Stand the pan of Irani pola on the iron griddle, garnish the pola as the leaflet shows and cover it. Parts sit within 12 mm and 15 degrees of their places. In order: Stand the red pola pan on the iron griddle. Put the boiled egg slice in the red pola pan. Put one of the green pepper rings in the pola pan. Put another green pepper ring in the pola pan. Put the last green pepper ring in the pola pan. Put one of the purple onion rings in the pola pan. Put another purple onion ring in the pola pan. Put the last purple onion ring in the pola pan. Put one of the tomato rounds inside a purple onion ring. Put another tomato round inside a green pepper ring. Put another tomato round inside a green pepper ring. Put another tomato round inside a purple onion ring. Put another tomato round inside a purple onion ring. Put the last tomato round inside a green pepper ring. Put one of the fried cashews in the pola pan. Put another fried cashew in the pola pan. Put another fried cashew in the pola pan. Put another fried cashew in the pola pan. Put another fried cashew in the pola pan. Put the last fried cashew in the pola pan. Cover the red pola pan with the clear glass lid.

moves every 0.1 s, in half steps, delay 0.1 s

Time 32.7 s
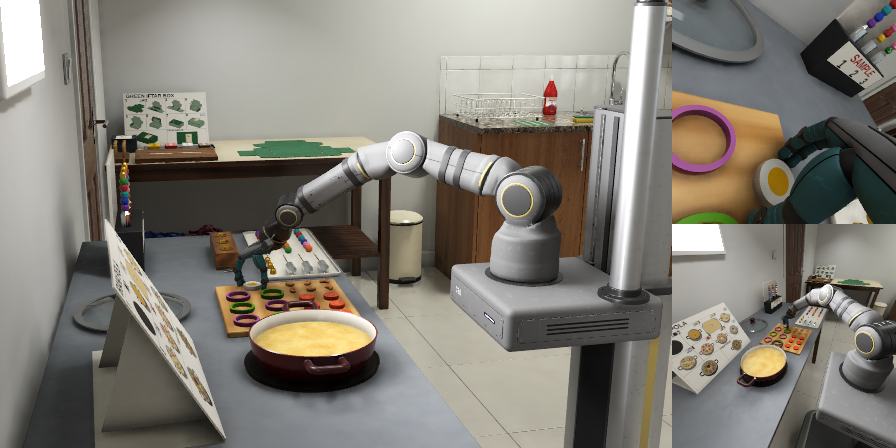C514 R451651701500600500416501554054t512506605i517572605m504573605e539568663

Rt500504500i500495500m500495500
Rt500504500i500495500m500495500
Rt500504500i500495500m500495500
Rt500504500i500495500m500495500
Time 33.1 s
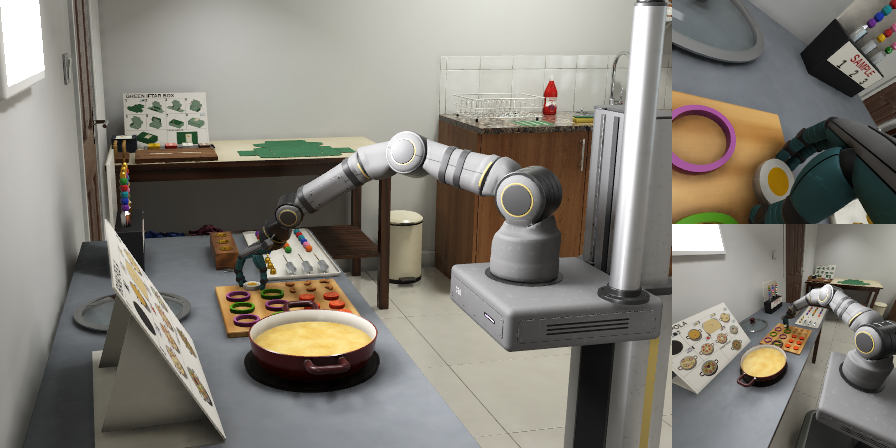C514 R451651701500600500416501554042t513511605i517565605m504566605e539568663

Rt500504500i500495500m500495500
Rt500504500i500495500m500495500
Rt500499500i500501500m500498500
Rt500504500i500498500
Rt501509499i500496499m500499499
Rt501513498i500493499m500498499
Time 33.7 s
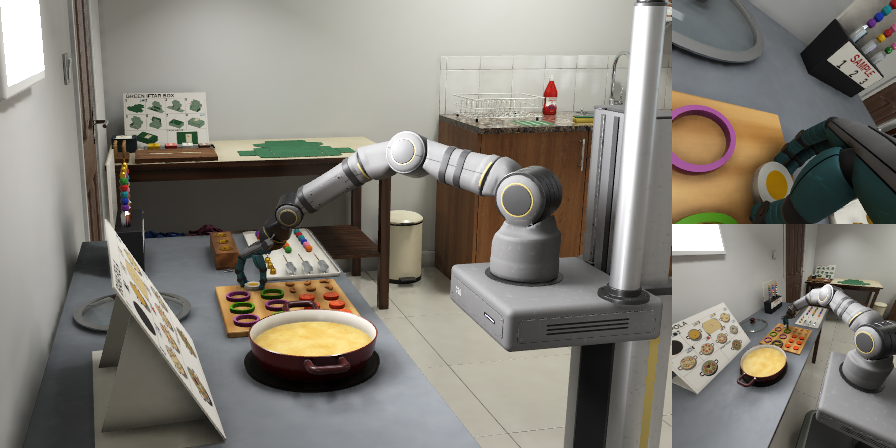C514 R451651701500600500416501554037t513512605i518562605m504562605e539568663

R501488497m500497499
R501456497t500512498i500492499m500495499
R503422489
R511400471500498500500
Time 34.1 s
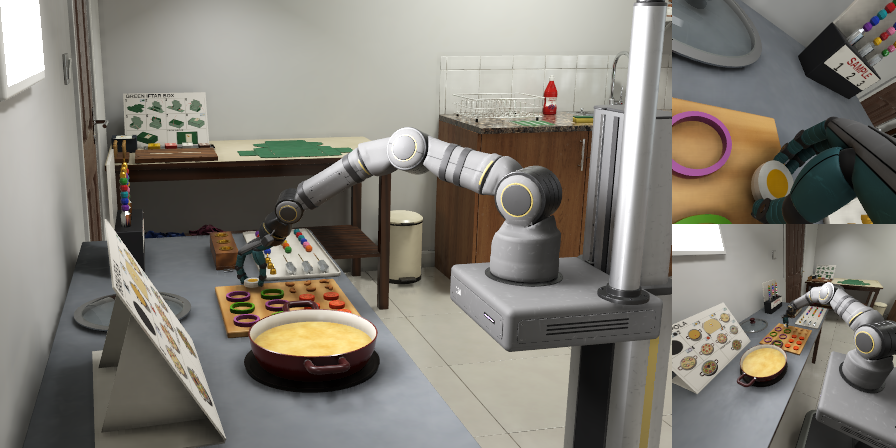C514 R451646700500600500416500554036t513514604i518562605m504563605e540566663

R521404444
R530426416500498500500
R540452397500498500500
R545478385
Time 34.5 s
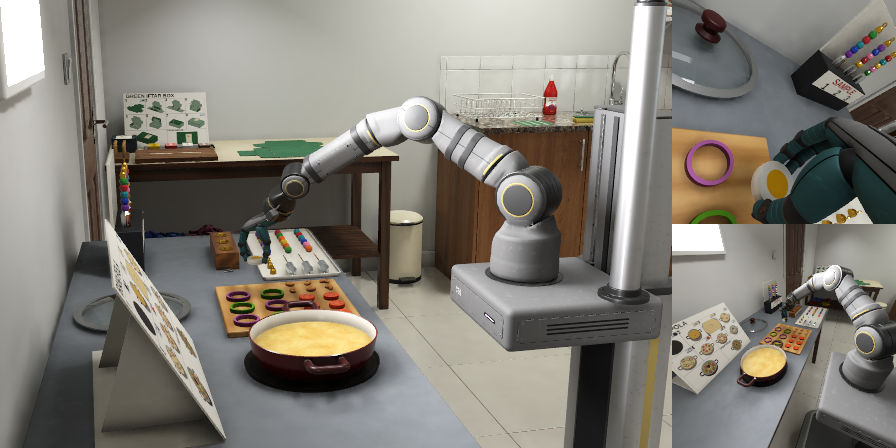C514 R456630687500600500415500553036t512514604i518562606m503562605e545545655

R547492381499498498500
R545500378499498498500
R545500378499496498500
R545500378e522460414
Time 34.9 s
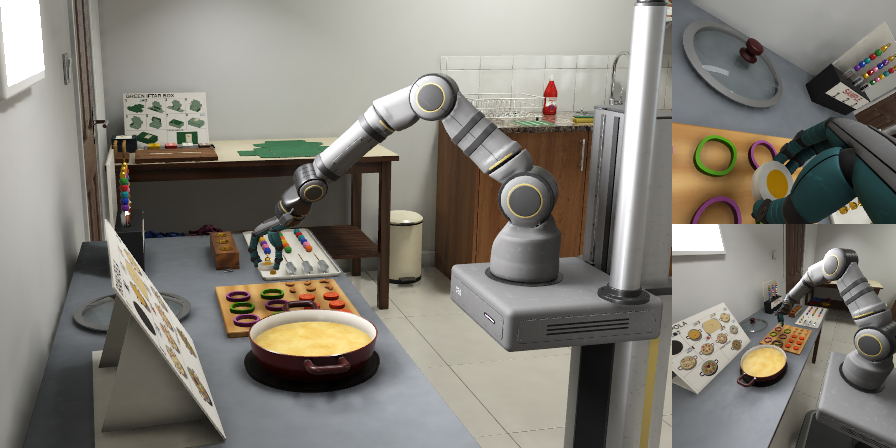C514 R463629668499600500414500552036t512514604i518562606m503562605e547536643

R546500379e525468414
R546500379502498499500e529472417
R546500379e531478420
R545500380500498500500e534482430
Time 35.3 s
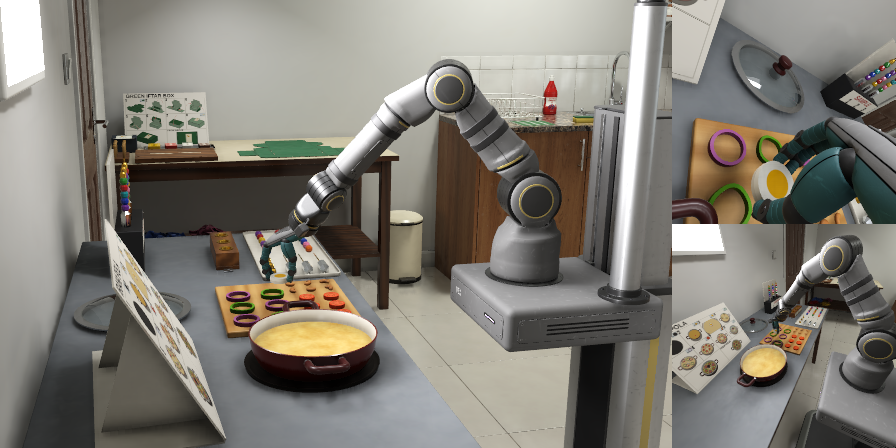C514 R472629643499600501413499550036t512514604i518562606m503562605e553528623

R545502380499498498500
R545502380499498498500
R546502382
R546506382500496500500
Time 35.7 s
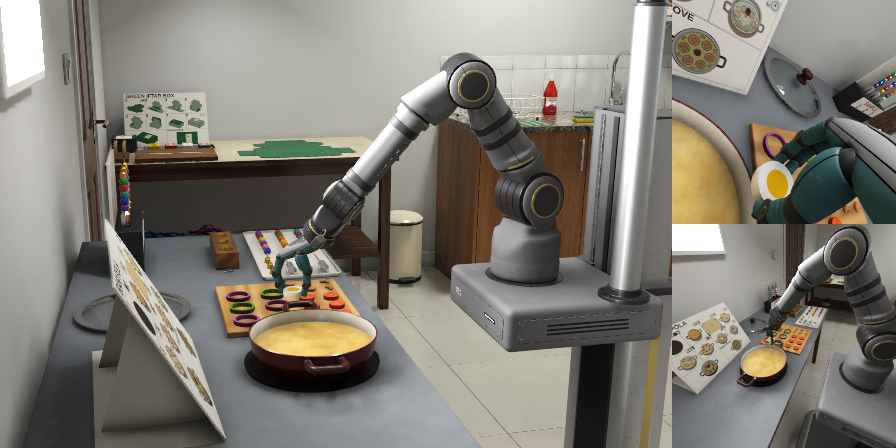C514 R479629624500600500413499549036t512514604i518562606m503562605e558526615

R544516387
R538540400
R530560423499498498500
R516568456
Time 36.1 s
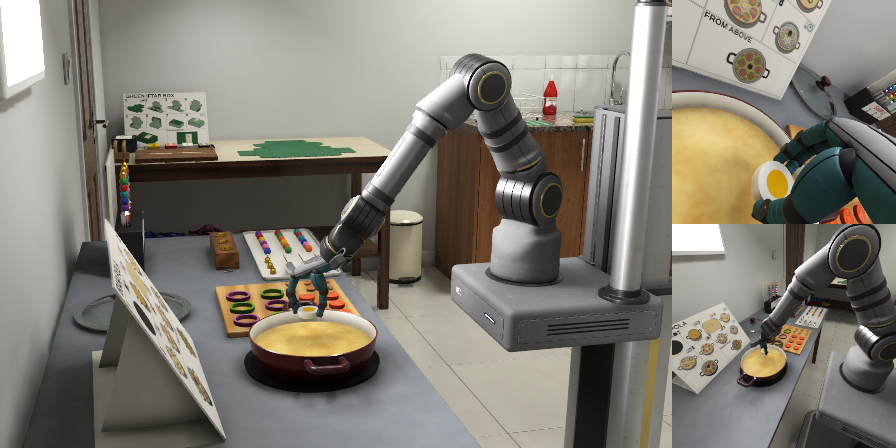C514 R488635603499600501412499548036t512514604i518562606m503562605e561528604

R506558483
R502534499
Rt502511498i499492498
R499502503
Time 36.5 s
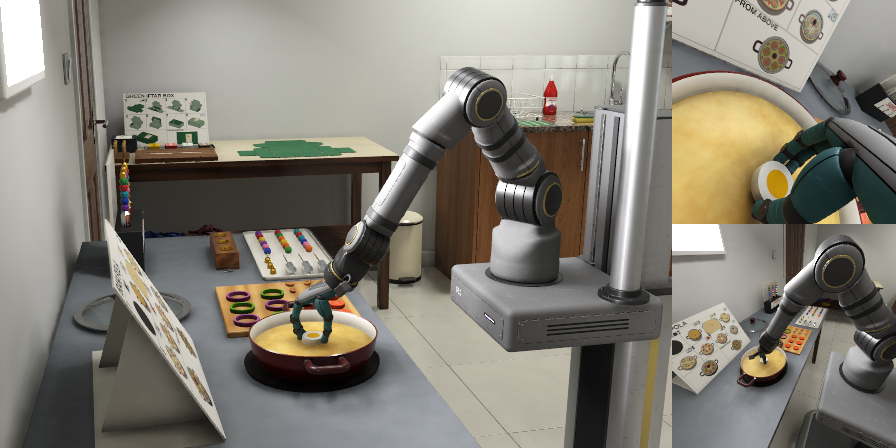C514 R489643600500600500412500547036t512514604i518562606m503562605e559532598

hold
hold
hold
Rt500510499i500494499m500497499
R499502503t500504500i500497500m500499500
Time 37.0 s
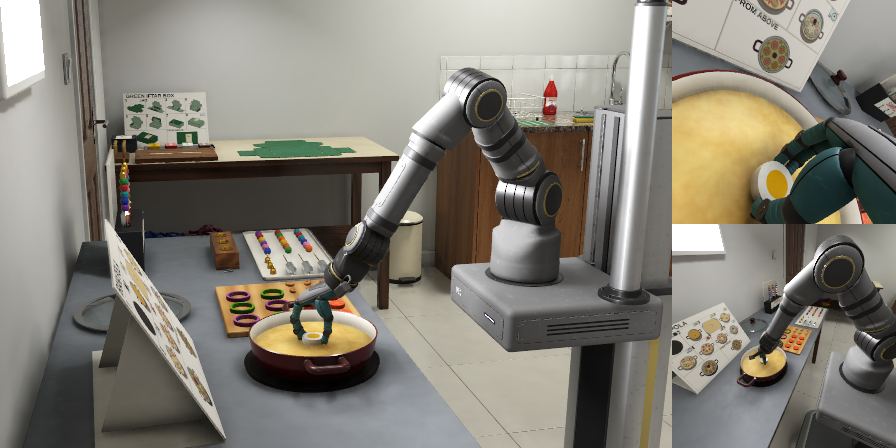C514 R488643601500600500412500547036t513513604i517561605m503562605e559533598

Rt500499500i500501500m500501500
Rt500499500i500501500
Rt500498500i500502500m500502500
R498494501t500498500i500502500m500503500
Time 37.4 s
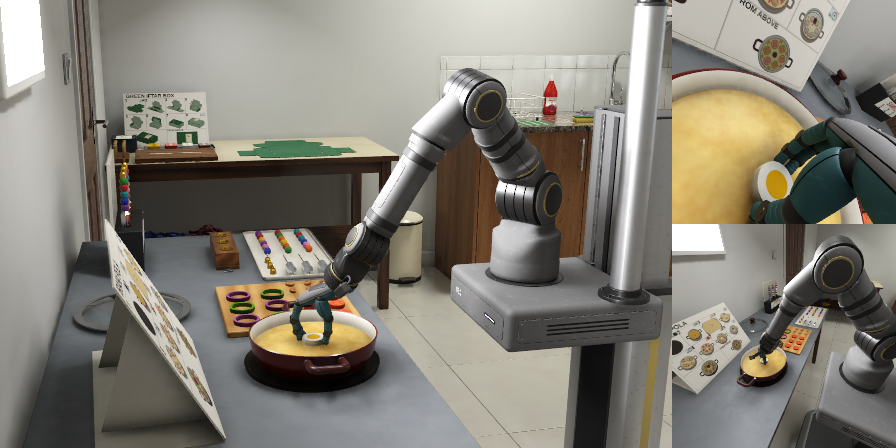C514 R488643601500600500412500547039t513511605i518563605m503563605e559533598

R498464504500498500500t500496500i500505500m500505500
R497434511500496500500t500491500i500511500m500511500
R488424544500492500500t500491500i500512500m500512500
R477438580500490500500i500509500m500509500
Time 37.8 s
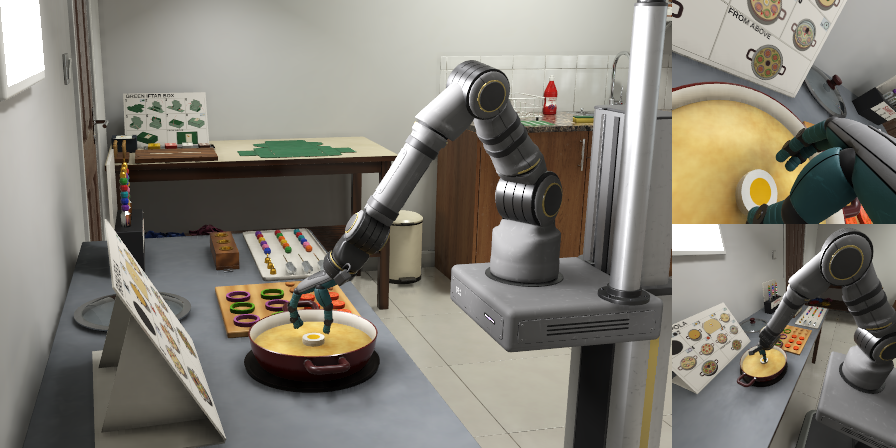C514 R488634603500600500411500545056t513504605i518573606m503573605e562527604

R467462611500488500500
R464480622500488500500t499499500
R464494626500488500500
R462498627500488500500
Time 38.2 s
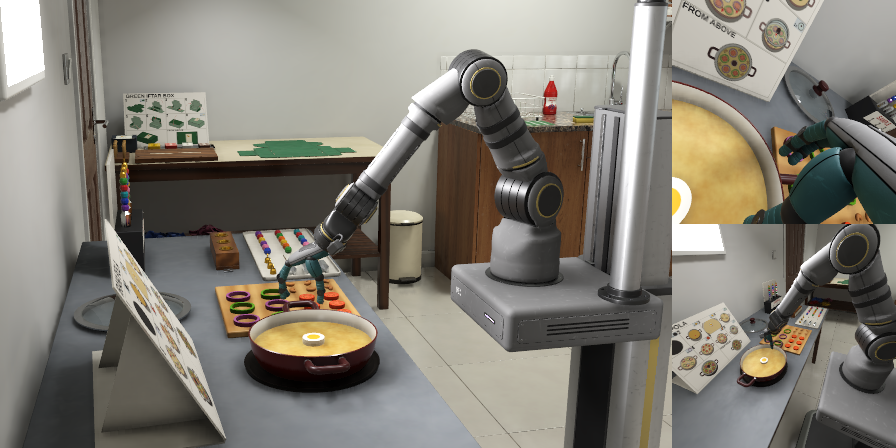C514 R482629621500600500408500539063t513501605i518577606m503577605e562525612

R462500627500488500500
R462500627500488500500
R462498627500488500500
R463498629500488500500e491524638
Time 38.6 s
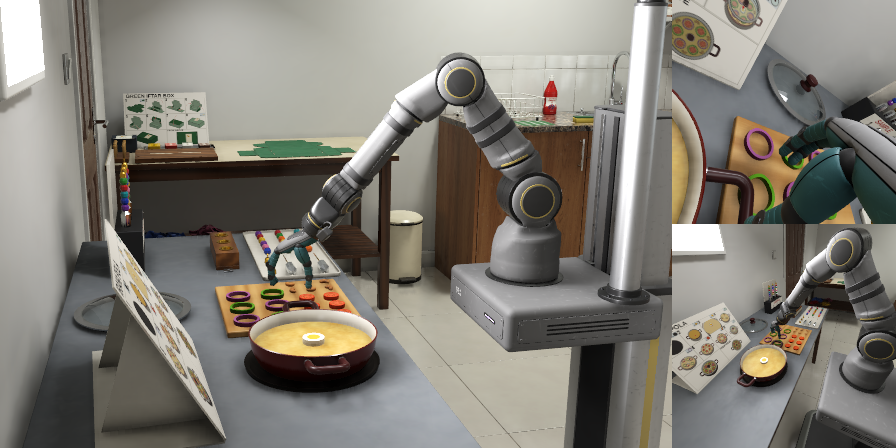C514 R476630644500600500405500532063t512501605i518577606m503577605e556526625

R462498632501488502500
R463500629499486503500
R463506629499486503500
R466518625498488501500
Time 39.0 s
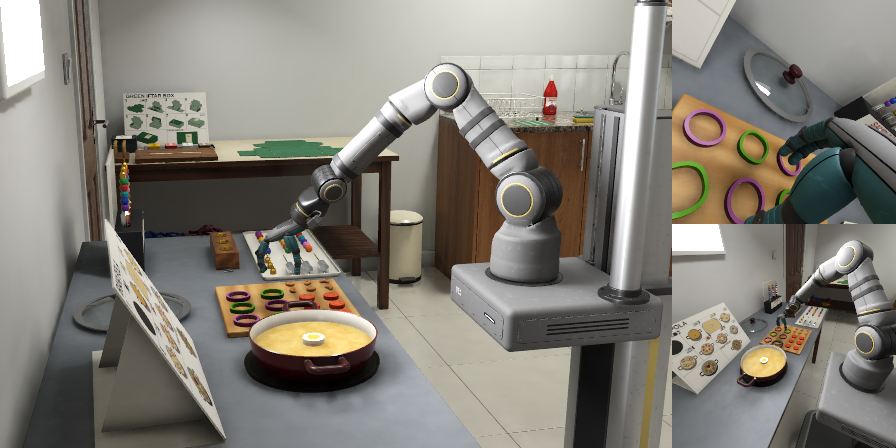C514 R469630666500600500403500524063t512501605i518577606m503577605e555533650

R470548609500488500500
R476574587501488502500
R485584555501490502500
R493574527501492502500
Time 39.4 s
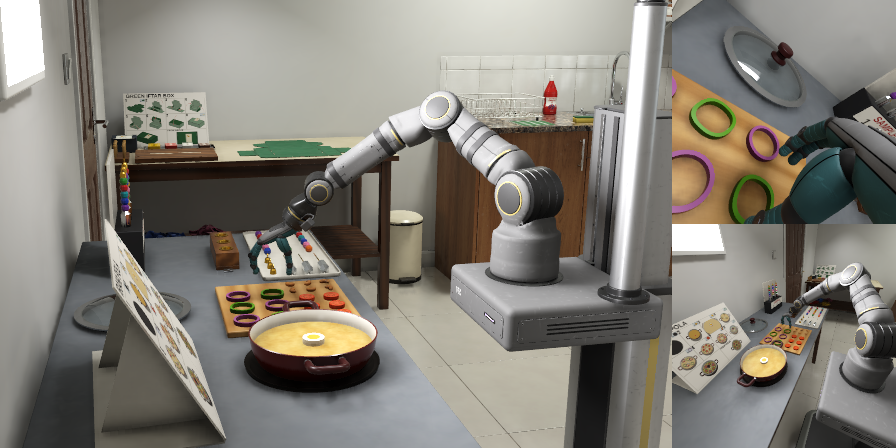C514 R464641686500600500401500516063t512501605i518577606m503577605e556553673

R498546508
hold
R502506499
hold
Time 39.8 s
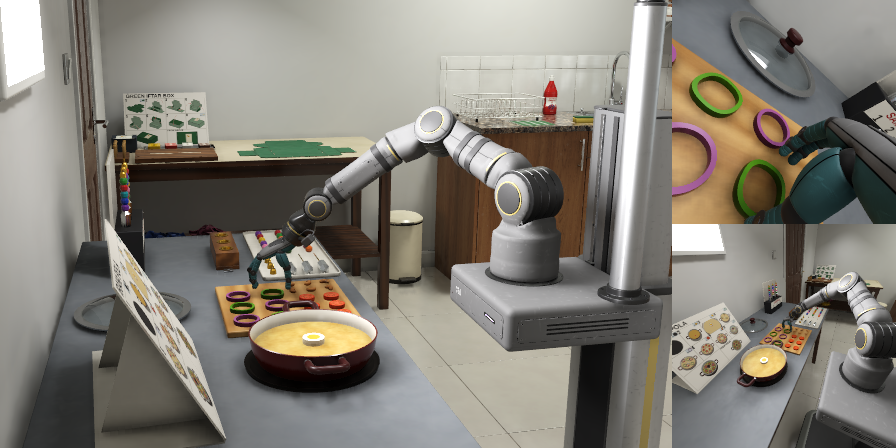C514 R463647688500600500401500514063t512501605i518577606m503577605e555557675

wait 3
R499498498
hold
hold
R499500498
hold
hold
R500514500t500504500i500496500m500495500
